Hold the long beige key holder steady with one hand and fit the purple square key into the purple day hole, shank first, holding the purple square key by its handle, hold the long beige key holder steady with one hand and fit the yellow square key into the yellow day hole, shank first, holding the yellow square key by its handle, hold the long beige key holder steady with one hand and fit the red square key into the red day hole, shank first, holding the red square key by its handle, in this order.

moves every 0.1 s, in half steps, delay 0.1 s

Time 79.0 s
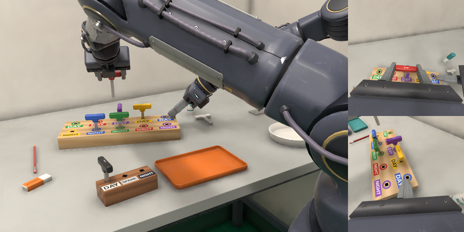C520 R493587493426567511514500599000e602515458 L448555487490562578599500512055e480506370

L447560528
L477556520
L494538508
L501518502
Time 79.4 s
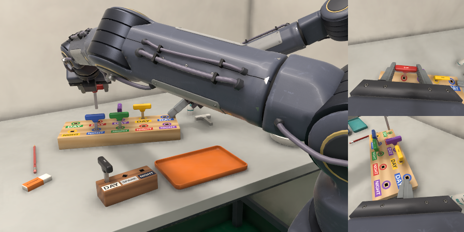C520 R493587493427567511514500599000e602515458 L438567491490561578599500512055e481519377

hold
hold
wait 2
L504498499
L506498500
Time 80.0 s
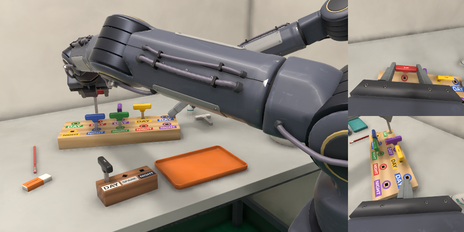C520 R493587493427567511514500599000e602515458 L438568492490561578599500513055e481520377

hold
hold
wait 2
L503502497
L503508497
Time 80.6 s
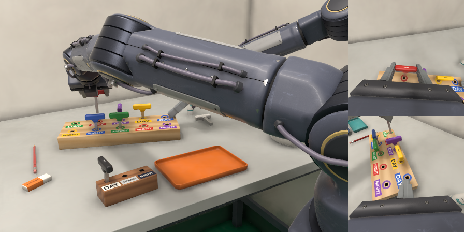C520 R493587493427567511514500599000e602515458 L438568492490561578599500513055e481520377

L503510497
L502510499
L500510497
L500510497
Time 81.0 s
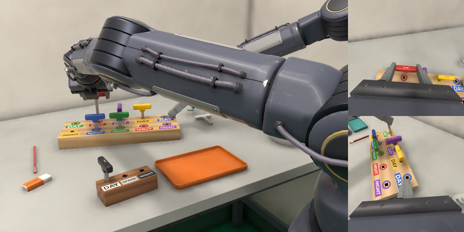C520 R493587493427567511514500599000e602515458 L438571492490561578599500513055e480521377

L503510497
L503510497
L502510499
L502510499
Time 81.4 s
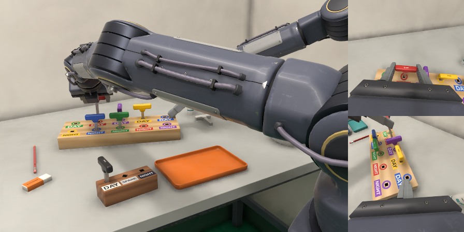C520 R493587493427567511514500599000e602515458 L438573491490561578599500513055e480522377

L503510500
L502510499
L502510499
L503510497
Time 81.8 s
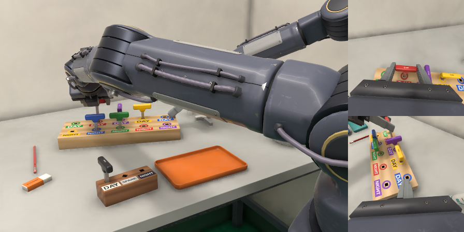C520 R493587493427567511514500599000e602515458 L438576492490561578599500513055e480524377

L503510497
L502510499
L502510499
L502510499
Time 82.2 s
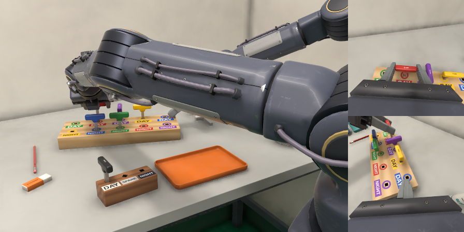C520 R493587493427567511514500599000e602515458 L438578491490561578599500513055e480526377

L503510497
L503510497
L503510497
L502510499
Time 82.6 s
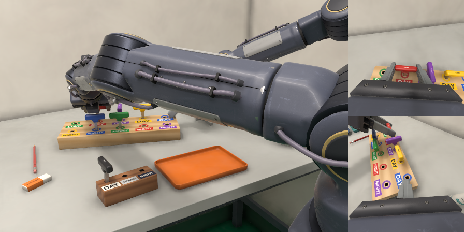C520 R493587493427567511514500599000e602515458 L438581491490561579599500513055e480527377

L502510499
hold
L503502497
hold
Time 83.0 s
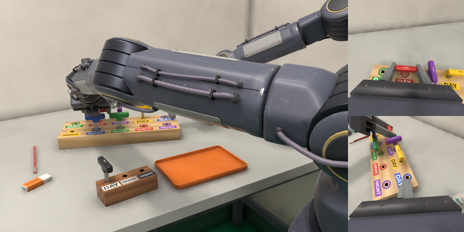C520 R493587493427567511514500599000e602515458 L438582491490561579599500513055e480528378

hold
L502498499500500500500
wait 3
L502498499500500500510
L502498499500500500503
hold
hold
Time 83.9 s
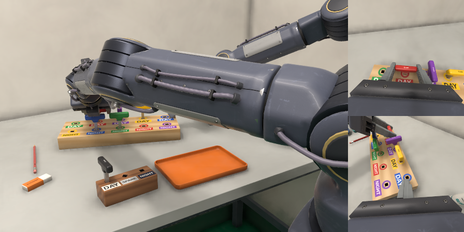C520 R493587493427567511514500599000e602515458 L438582491490561579599500513055e480528378

hold
hold
hold
hold
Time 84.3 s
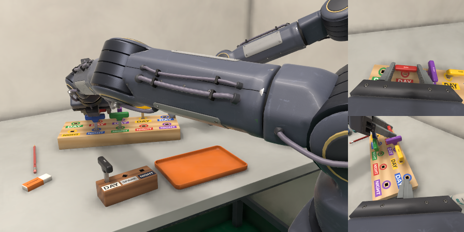C520 R493587493427567511514500599000e602515458 L438582491490561579599500513058e480528378

hold
R505496493 L504488499
R509478492500498497536 L504478499
R519452489 L504462499
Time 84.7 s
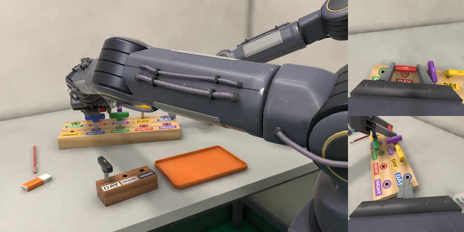C520 R494586492427568510514500599000e602513457 L438580492490561579599500513058e480527377

R534434484 L505450496
R548426479 L506440492
R556430475 L511438485
R557434474 L522434470
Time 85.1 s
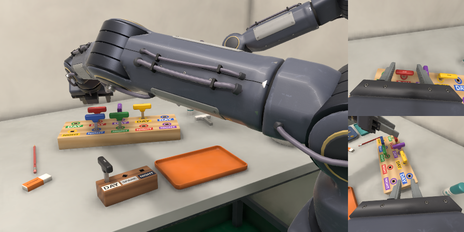C520 R502573489427568510514499599036e611499456 L439570490490561579599500513058e479519375

R556440475 L531432457
R541458480 L537438449
R529472488 L539450447
R513488494 L530468458
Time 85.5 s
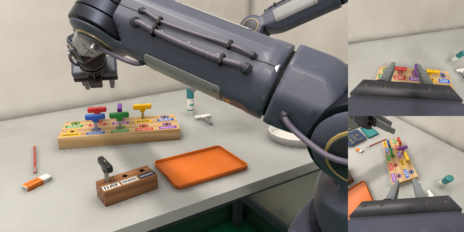C520 R511563485427568510514499599036e620490453 L446558481490561579599500513058e479502363

R506494498 L522480470
L511490485
hold
hold
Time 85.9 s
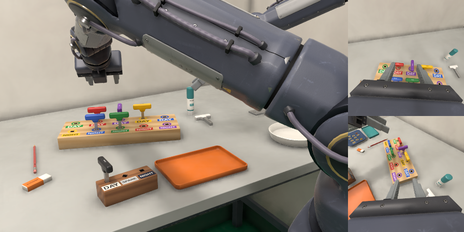C520 R511563485427568510513500599036e620489453 L448555477490561579599500513058e479497359

hold
hold
hold
hold
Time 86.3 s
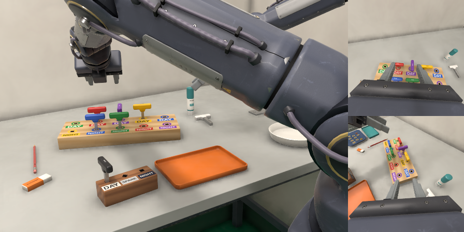C520 R511563485427568510513500599036e620489453 L448555477490561579599500513058e479498359

hold
hold
hold
hold
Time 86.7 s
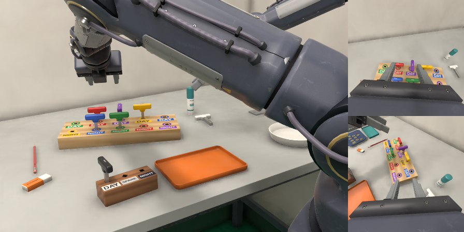C520 R511563485427568510513500599036e620489453 L448555477490561579599500513058e479498359

done
